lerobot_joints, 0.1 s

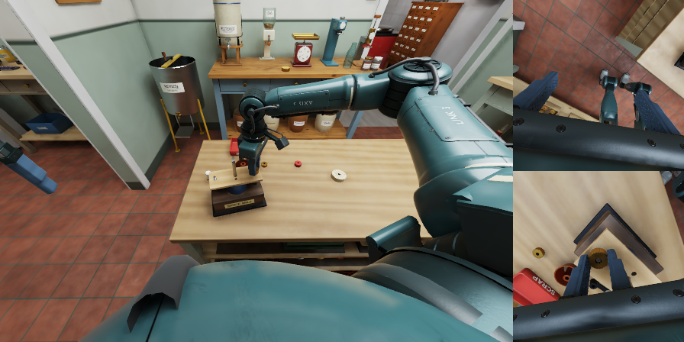R joints 99 41 -106 101 -85 79 -168, 464 -176 146, 0 0 -100, -73 68 0, 26. L joints 121 60 -104 106 -72 98 -135, 421 292 300, 0 0 -100, 0 -100 0, 110. Torso joints 402. Base. Head -23 46. Camera 104 -31 532, 64 -27 -72, -39 -92 0
{"right_j1.pos": 98.6, "right_j2.pos": 41.1, "right_j3.pos": -105.5, "right_j4.pos": 101.3, "right_j5.pos": -85.5, "right_j6.pos": 79.1, "right_j7.pos": -168.0, "right_grip.pos": 23, "left_j1.pos": 120.7, "left_j2.pos": 60.4, "left_j3.pos": -104.2, "left_j4.pos": 106.2, "left_j5.pos": -72.2, "left_j6.pos": 98.0, "left_j7.pos": -134.7, "left_grip.pos": 100, "t1.pos": 402.3, "forward.pos": 0.0, "left.pos": 0.0, "turn_left.pos": 0.0, "pan.pos": -22.8, "tilt.pos": 45.8}

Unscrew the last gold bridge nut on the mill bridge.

{"right_j1.pos": 98.6, "right_j2.pos": 41.1, "right_j3.pos": -105.5, "right_j4.pos": 101.3, "right_j5.pos": -85.5, "right_j6.pos": 79.1, "right_j7.pos": -162.2, "right_grip.pos": 13, "left_j1.pos": 120.7, "left_j2.pos": 60.4, "left_j3.pos": -104.2, "left_j4.pos": 106.3, "left_j5.pos": -72.2, "left_j6.pos": 98.0, "left_j7.pos": -134.7, "left_grip.pos": 100, "t1.pos": 402.3, "forward.pos": 0.0, "left.pos": 0.0, "turn_left.pos": 0.0, "pan.pos": -22.7, "tilt.pos": 45.7}
